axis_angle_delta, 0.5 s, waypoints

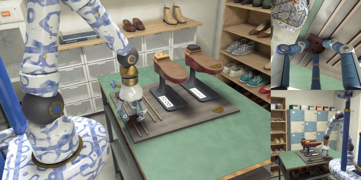R 348 91 40, 0 1 -100, 100 3 0, 37, tips 0 -26 147, 23 13 147, -23 14 147. Base. Camera 153 -591 566, 26 83 -50, 94 -34 -7

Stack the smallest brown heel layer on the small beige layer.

position: 1.6 1.6 4.3; rotation: 0.00 0.00 1.00 8.1; gripper: 2.2; thumb: 0.0 0.9 -0.3; index: -1.2 -0.7 -0.5; middle: 1.2 -0.7 -0.5
base: 0.0 0.0 0.0
